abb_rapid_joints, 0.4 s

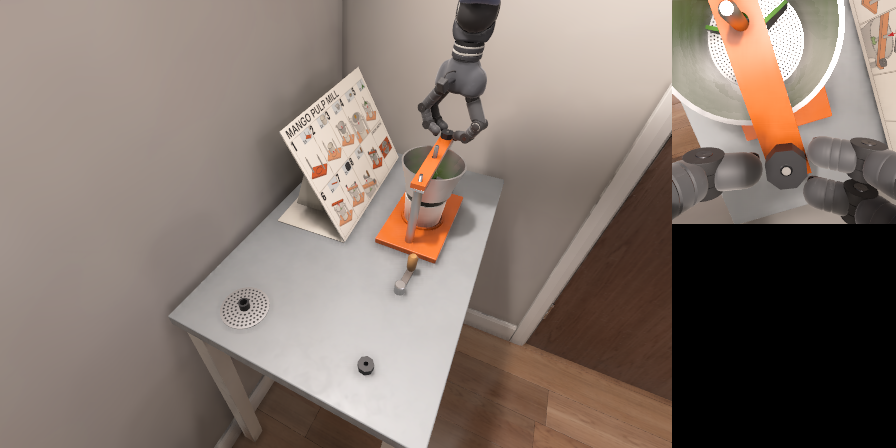R joints 119 36 -126 77 -77 26 123, 904 -394 199, 1 0 -100, 100 7 1, 28, tips 0 -26 158, 15 25 160, -15 25 160. Torso joints 561. Base. Camera 453 280 618, 59 -44 -68, -60 -80 -1
MoveAbsJ [119.2,36.3,-126.2,77.1,-77.3,26.0,122.6], vmax, fine, tool0;
g_MoveTo 28.4;
Set_thumb [0.0,-26.1,157.9];
Set_index [15.2,25.0,160.0];
Set_middle [-15.2,24.7,160.2];
Set_torso [560.7];
Set_base [0.0,0.0,0.0];

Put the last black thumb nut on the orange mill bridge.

MoveAbsJ [125.0,36.8,-125.7,83.9,-77.0,25.5,116.8], vmax, fine, tool0;
g_MoveTo 36.1;
Set_thumb [0.0,-30.1,158.9];
Set_index [15.2,29.0,160.0];
Set_middle [-15.2,28.7,160.2];
Set_base [0.1,0.0,0.0];
